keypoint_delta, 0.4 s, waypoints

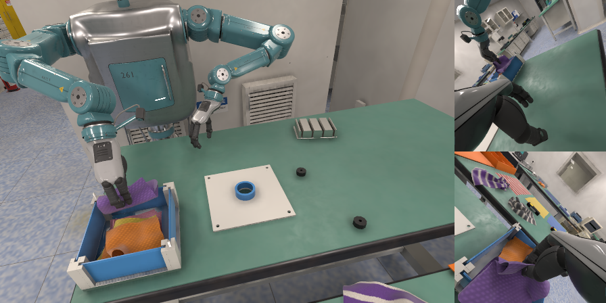R -254 385 392, 0 100 0, 25 0 -97, 0, tips 12 38 125, 21 49 125, 5 51 127. L -122 465 745, -5 100 -6, 49 8 87, 61, tips 15 -9 125, 21 -85 125, 4 -85 125. Base. Camera 503, -5 57 82, 100 8 0

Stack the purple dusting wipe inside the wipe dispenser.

R501501496501500500501500500t505522492i500488494m500490495 L500500501502501502498499494t500500500i500500500m500500500 B500500500
